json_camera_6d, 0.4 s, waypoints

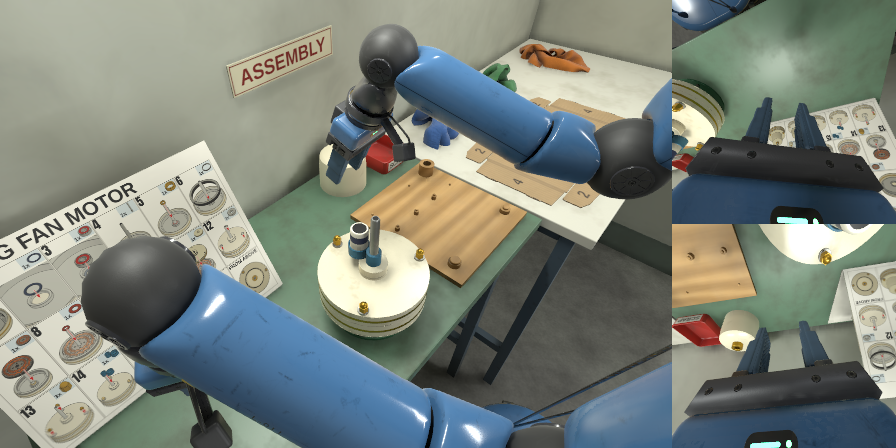R 15 -99 682, -23 51 83, -66 54 -52, 42. L -135 180 452, -1 60 80, -96 22 -17, 34. Base. Camera 618, -3 -71 -71
{"right": {"position": [0.015, -0.099, 0.682], "rotation": [0.716, 0.666, -0.208, -0.657, 0.543, -0.522], "gripper": 0.042}, "left": {"position": [-0.135, 0.180, 0.452], "rotation": [0.275, 0.770, -0.576, -0.962, 0.216, -0.169], "gripper": 0.034}, "base": [0.000, 0.000, 0.000]}

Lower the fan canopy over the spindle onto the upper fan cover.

{"right": {"position": [0.012, -0.184, 0.818], "rotation": [0.659, 0.747, 0.085, -0.590, 0.584, -0.557], "gripper": 0.042}, "left": {"position": [-0.135, 0.180, 0.451], "rotation": [0.275, 0.770, -0.576, -0.962, 0.216, -0.169], "gripper": 0.034}, "base": [0.000, 0.000, 0.000]}
